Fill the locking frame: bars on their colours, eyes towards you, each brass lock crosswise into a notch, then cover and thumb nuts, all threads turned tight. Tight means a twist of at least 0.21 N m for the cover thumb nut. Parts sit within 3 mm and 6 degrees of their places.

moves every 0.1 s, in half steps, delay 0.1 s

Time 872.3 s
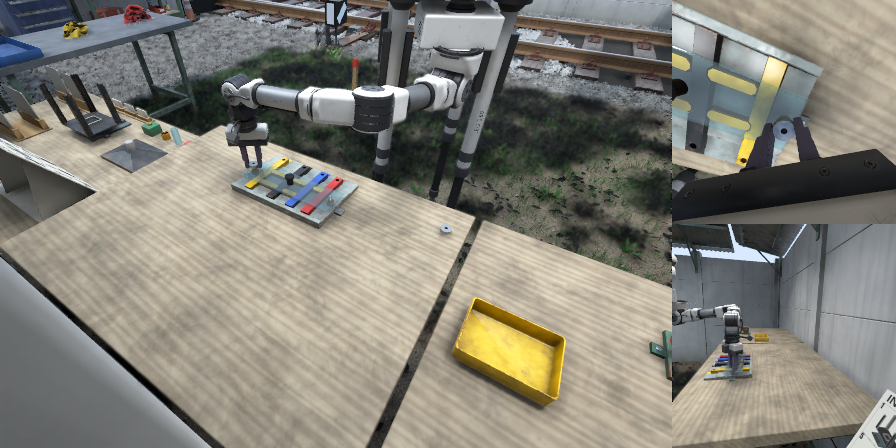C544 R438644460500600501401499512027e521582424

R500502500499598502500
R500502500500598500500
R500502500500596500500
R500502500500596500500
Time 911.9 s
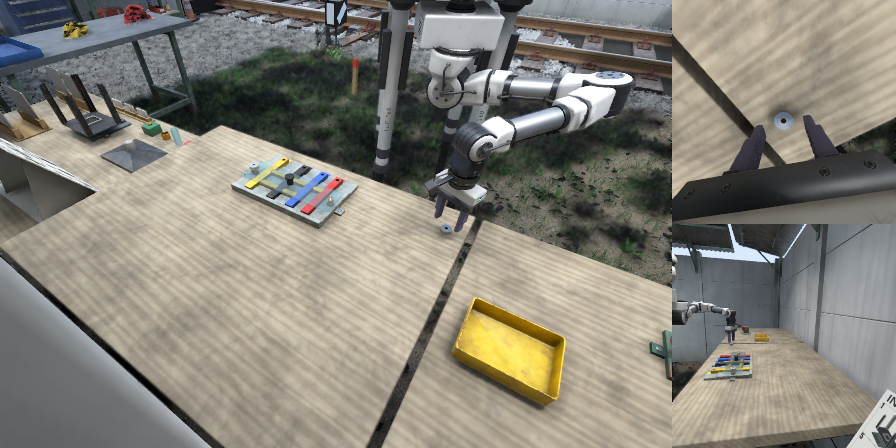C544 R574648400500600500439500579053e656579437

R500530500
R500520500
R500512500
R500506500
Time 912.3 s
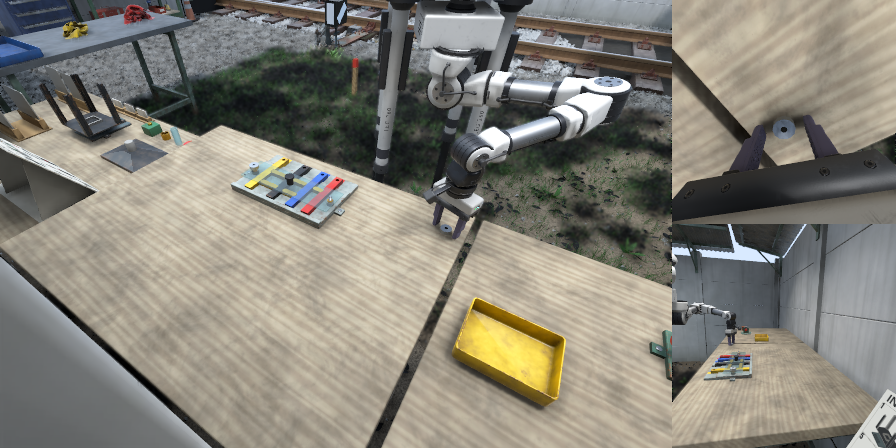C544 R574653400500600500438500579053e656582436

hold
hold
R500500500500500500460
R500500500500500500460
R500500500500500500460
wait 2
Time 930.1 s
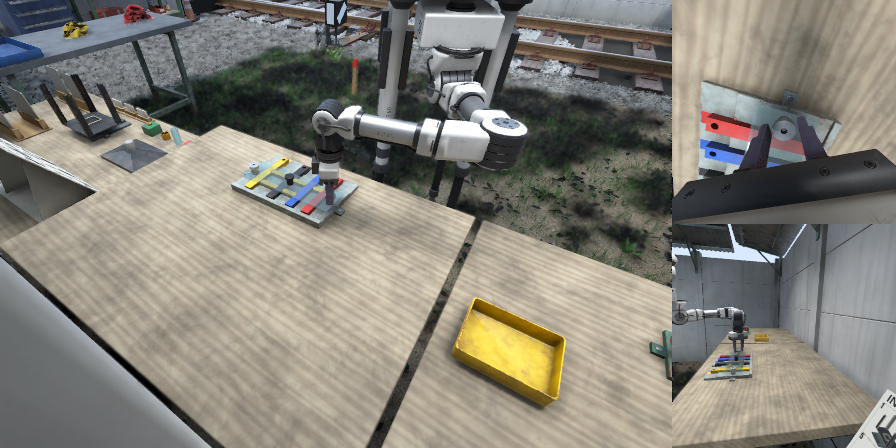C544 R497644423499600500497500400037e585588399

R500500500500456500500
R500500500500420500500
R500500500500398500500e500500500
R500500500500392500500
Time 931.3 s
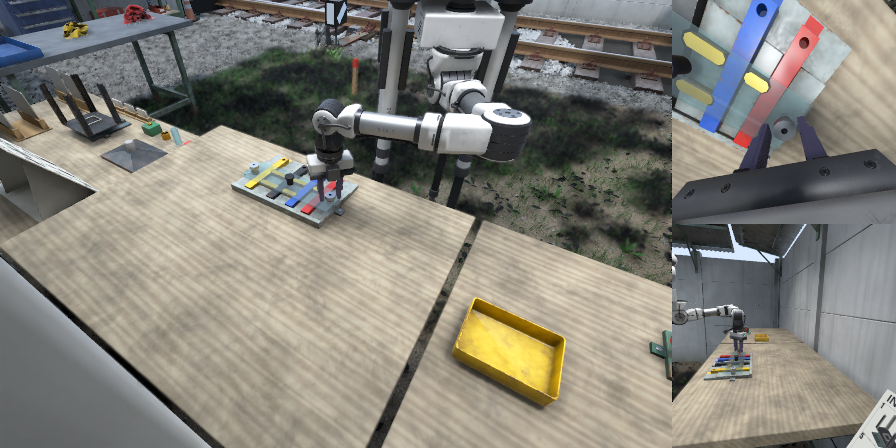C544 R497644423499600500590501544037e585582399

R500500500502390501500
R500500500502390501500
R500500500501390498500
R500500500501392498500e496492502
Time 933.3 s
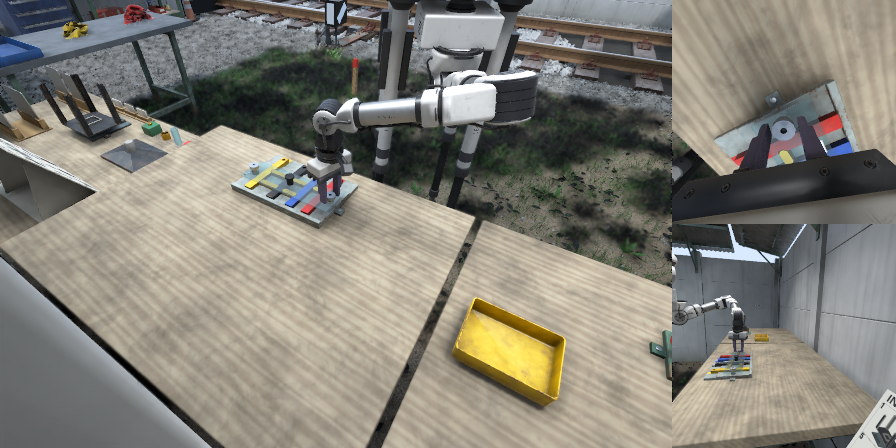C544 R497644423499600500426499432037e584566403

R500500500500502500463
hold
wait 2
R500500500500502500500
R500500500500508500500
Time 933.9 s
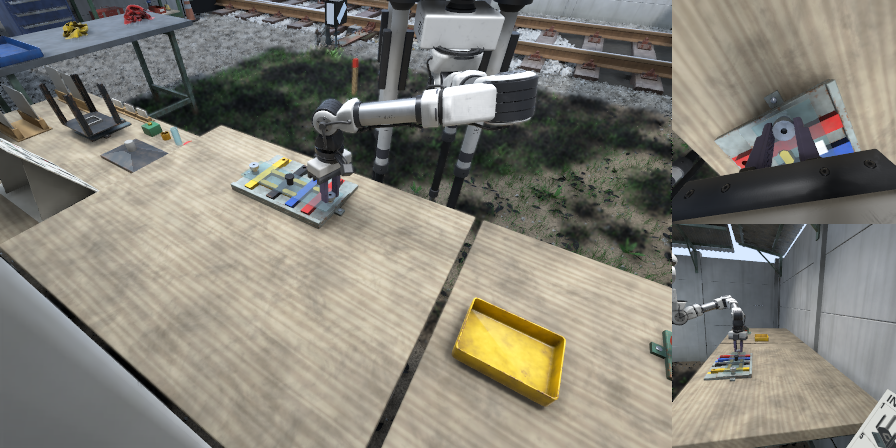C544 R497644423499600500426499433027e584566403

R500500500500542500500
R500500500500580500500
R500500500500602500500e505530491
R500500500500608500500
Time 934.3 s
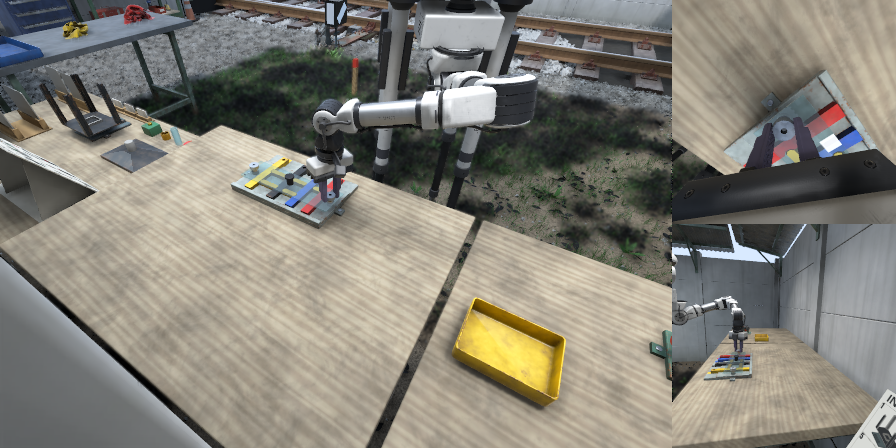C544 R497644423499600500406499465027e584569402

R500500500500610500500
R500500500500610500500
R500500500500610500500
R500500500500610500500
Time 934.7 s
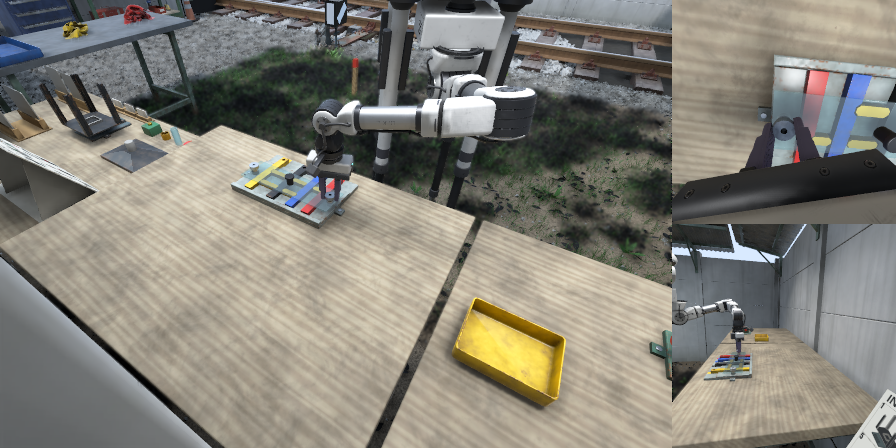C544 R497644423499600500409499542027e585574401

R500500500500610500500
R500500500500610500500
R500500500499610502500
R500500500499610502500
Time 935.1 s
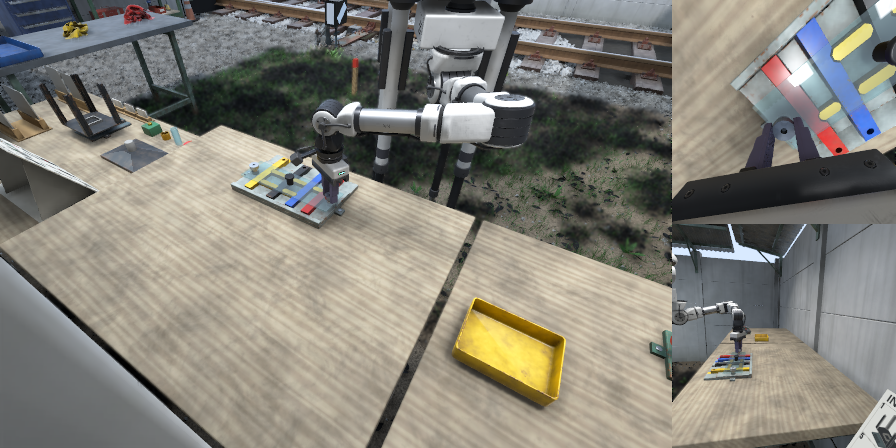C544 R497644423499600500466500594027e585577400

R500500500500610500500
R500500500500610500500
R500500500500610500500
R500500500500608500500
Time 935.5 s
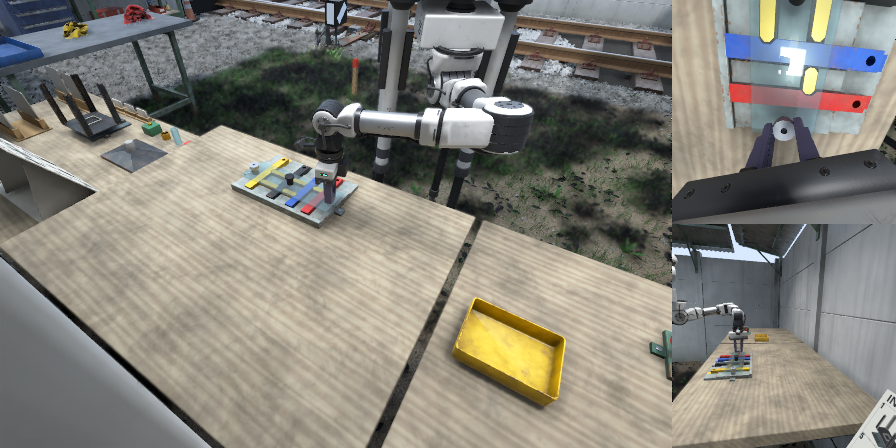C544 R497645423499600500542500591027e585580400

R500500500499608502500e498518499
R500500500499610502500
R500500500500610500500
R500500500500610500500
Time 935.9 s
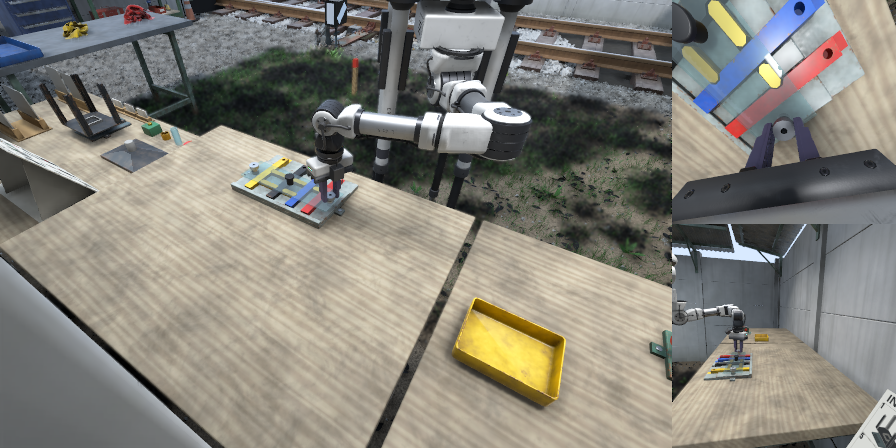C544 R497645423499600500594501534027e585583399

R500500500499610502500
R500500500499610502500
R500500500500610500500
R500500500500610500500
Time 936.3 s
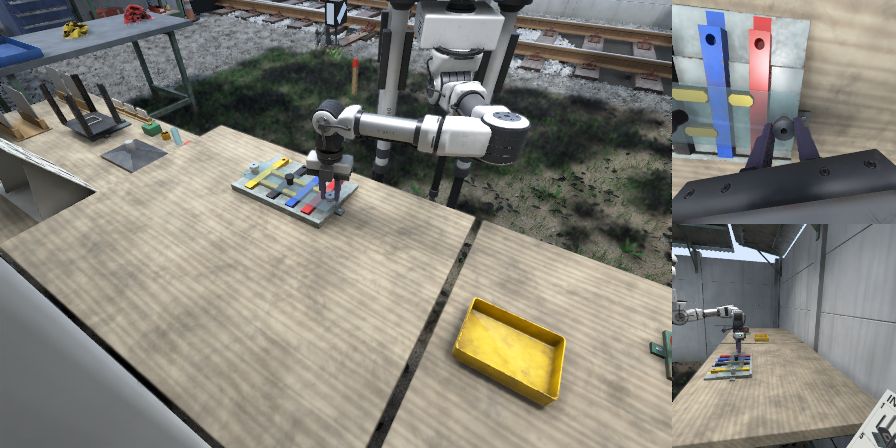C544 R497645423499600500591501458027e585585399

R500500500500610500500
R500500500500610500500
R500500500500610500500
R500500500500602500500
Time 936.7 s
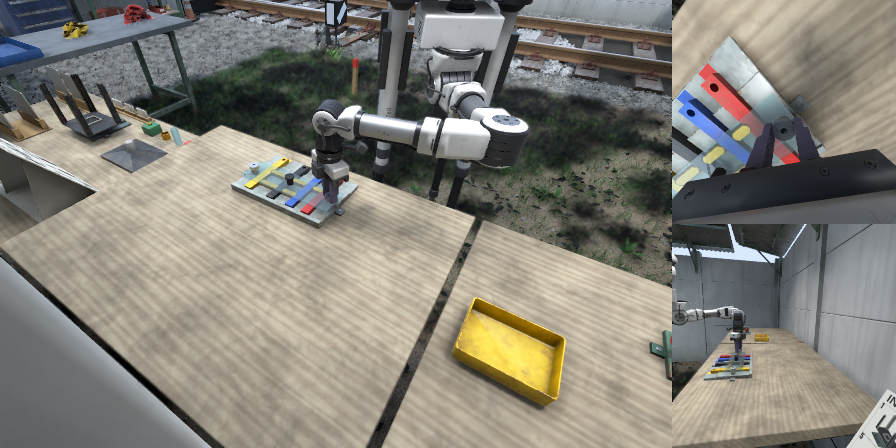C544 R497645423499600500534500406027e585587399

R500500500500566500500
hold
hold
hold
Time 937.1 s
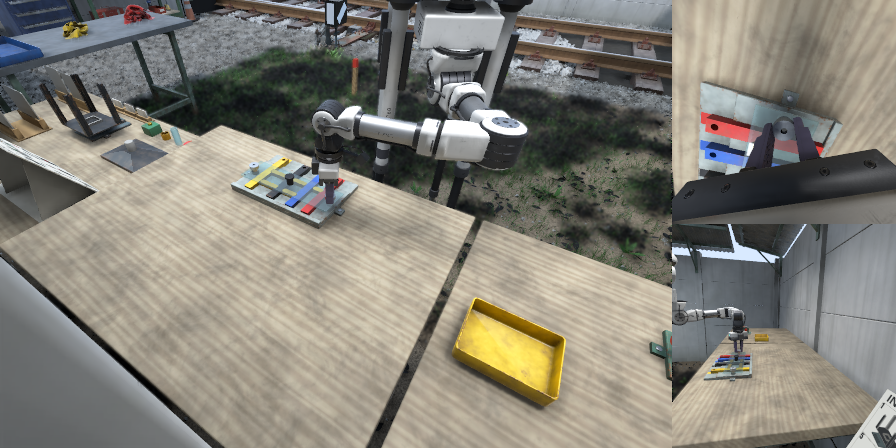C544 R497645423499600500496500400027e585587399

R500500500500498500510
hold
hold
hold
R500500500500498500500
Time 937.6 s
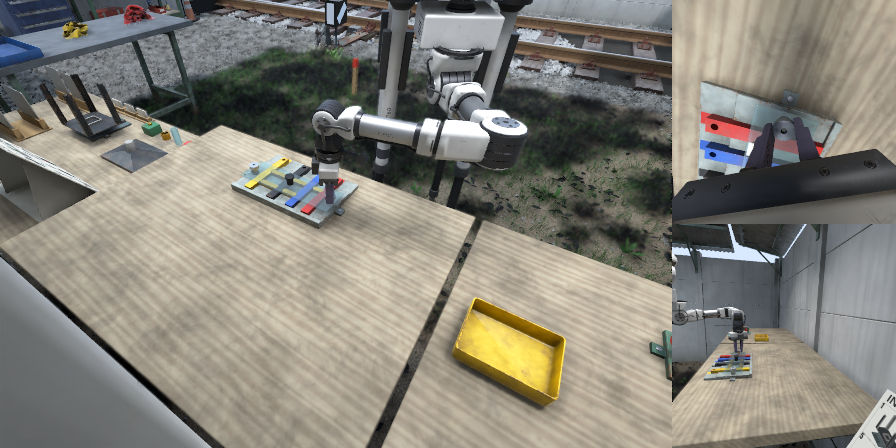C544 R497645423499600500497500400032e585587399

R500500500500492500500e497508500
R500500500500458500500
R499500502500420500500
R500498500500398500500
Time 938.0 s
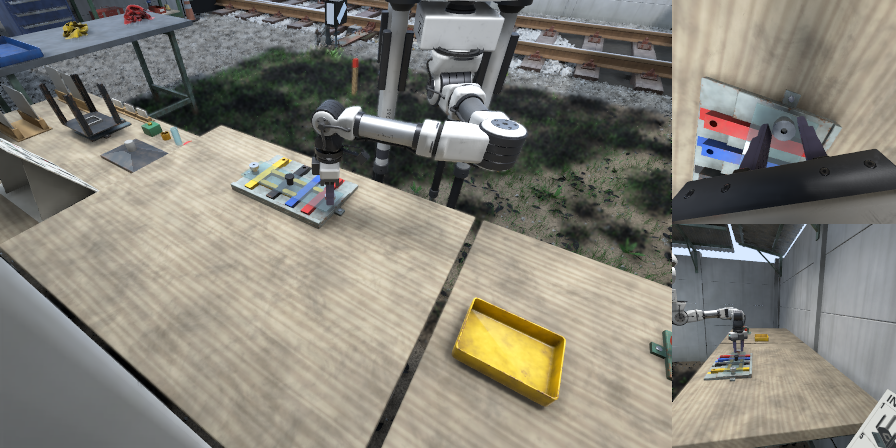C544 R497645423499600500517500401037e585588399

R500500500500392500500
R501500498500390500500
R500500500500390500500
R500500500500390500500e500494500
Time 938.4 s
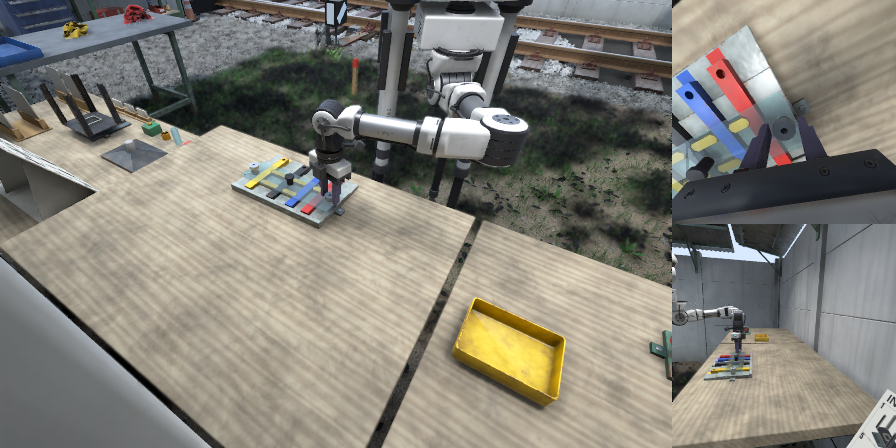C544 R497645423499600500581500441037e585585399

R500500500500390500500
R500500500502390501500
R500500500502392501500
R500500500500392500500
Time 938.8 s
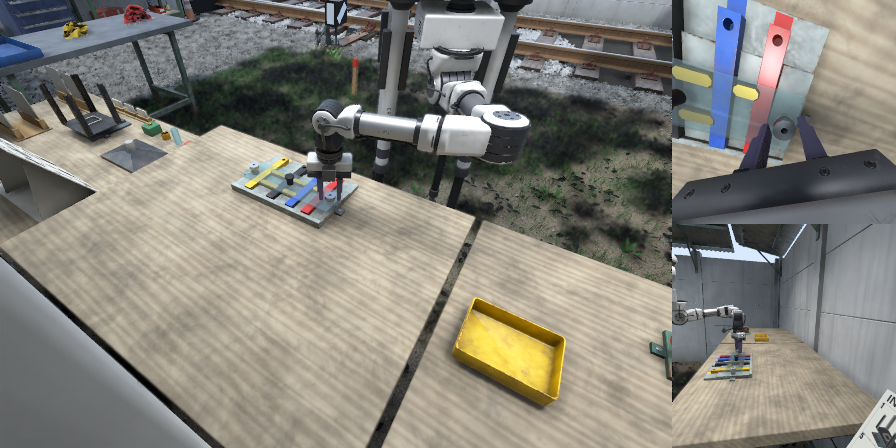C544 R497645423499600500599501516037e585583399

R500500500500390500500e496492502
R500500500500390500500
R500500500500390500500
R500500500500390500500
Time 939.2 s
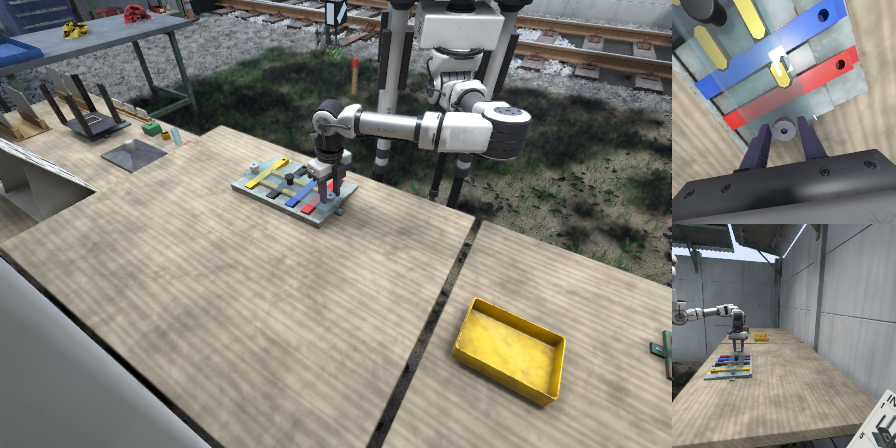C544 R497645423499600500559501581037e585581400

R500500500500390500500
R500500500502392501500
R500500500502392501500
R500500500500390500500e499490502
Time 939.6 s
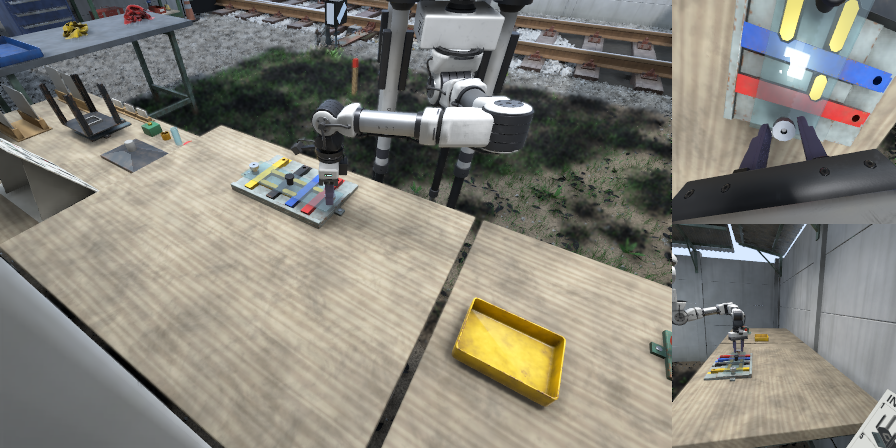C544 R497645423499600500485500599037e585578400

R500500500500390500500
R500500500500390500500
R500500500500390500500
R500500500500390500500
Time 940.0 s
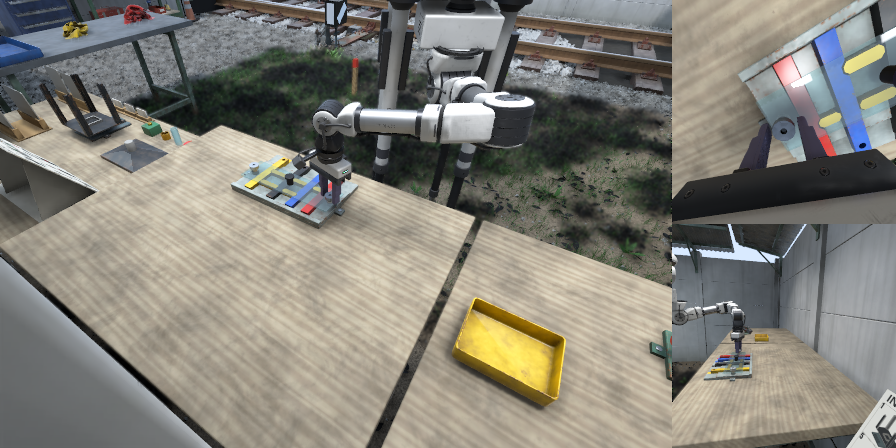C544 R497645423499600500419499559037e585574401

R500500500502392501500
R500500500503392500500
R500500500501390498500
R500500500500390500500
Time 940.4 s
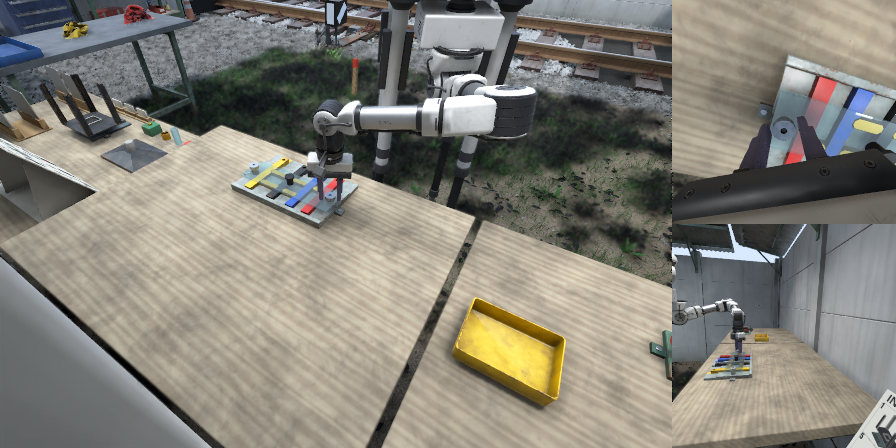C544 R497645423499600500401499485037e584570402

R500498500500398500500
R501500498500434500500e497492503
R498500499500474500500
hold
